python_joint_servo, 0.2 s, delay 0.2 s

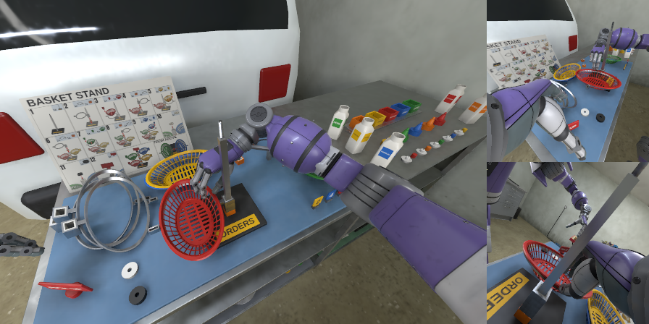R joints 85 23 -54 74 113 -84 -76, 484 13 892, -17 37 -91, -38 83 40, 21, tips 15 29 124, 24 65 125, 6 65 125, -10 40 66. L joints 83 116 -75 124 142 -41 -31, 315 331 948, -17 -47 -87, -94 35 0, 96, tips 15 12 123, 21 -106 124, 4 -106 125, -13 -107 122. Torso joints 389. Base. Head -11 44. Camera 180 -16 1273, 71 -14 -69, -19 -98 0
right.servo_j([1.492, 0.403, -0.935, 1.284, 1.971, -1.463, -1.322])
right.gripper.move(0.021)
right.move_thumb(0.015, 0.029, 0.124)
right.move_index(0.024, 0.065, 0.125)
right.move_middle(0.006, 0.065, 0.125)
right.move_ring(-0.010, 0.040, 0.066)
left.servo_j([1.454, 2.024, -1.309, 2.166, 2.481, -0.720, -0.548])
left.gripper.move(0.096)
left.move_thumb(0.015, 0.012, 0.123)
left.move_index(0.021, -0.106, 0.124)
left.move_middle(0.004, -0.106, 0.125)
left.move_ring(-0.013, -0.107, 0.122)
torso.move(0.389)
base.move(0.000, 0.000, 0.000)
head.move(-0.195, 0.760)

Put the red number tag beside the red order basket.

right.servo_j([1.502, 0.408, -0.928, 1.293, 1.976, -1.471, -1.307])
right.move_thumb(0.015, 0.029, 0.125)
